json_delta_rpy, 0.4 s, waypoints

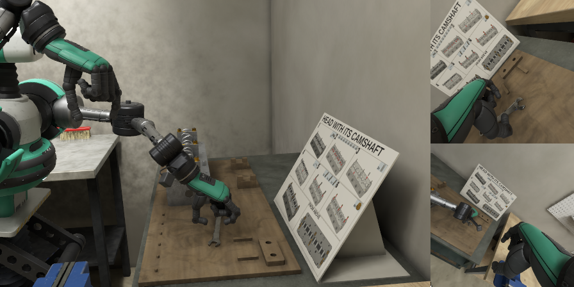R 343 -346 1216, 0 0 -100, 100 1 0, 30, tips 15 16 125, 15 78 126, 6 44 74, -10 40 66, -22 39 59. L 558 -188 898, 3 12 -99, -99 17 0, 23, tips 17 -21 106, 17 -73 108, 6 -44 74, -10 -40 66, -22 -39 59. Base. Camera 521 -1082 1341, 5 97 -26, 100 -6 -5

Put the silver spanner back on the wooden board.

{"right": {"position": {"x": -0.1, "y": 0.0, "z": -0.1}, "thumb": {"thumb_x": 0.0, "thumb_y": 0.1, "thumb_z": 0.0}, "middle": {"middle_x": -0.1, "middle_y": 0.3, "middle_z": 0.2}, "ring": {"ring_x": 0.0, "ring_y": 0.0, "ring_z": 0.1}, "little": {"little_x": 0.2, "little_y": 0.0, "little_z": 0.0}}, "left": {"position": {"x": -19.3, "y": 4.1, "z": 96.0}, "rotation": {"roll": -1.4, "pitch": 0.4, "yaw": 1.1}, "thumb": {"thumb_x": -0.1, "thumb_y": -0.3, "thumb_z": 0.0}, "index": {"index_x": 0.0, "index_y": -0.1, "index_z": 0.0}, "middle": {"middle_x": 0.0, "middle_y": 0.0, "middle_z": 0.1}, "ring": {"ring_x": 0.0, "ring_y": 0.6, "ring_z": -0.8}, "little": {"little_x": 0.2, "little_y": -0.2, "little_z": 0.1}}, "base": {"forward": 0.1, "left": -0.2, "turn_left": 0.0}}
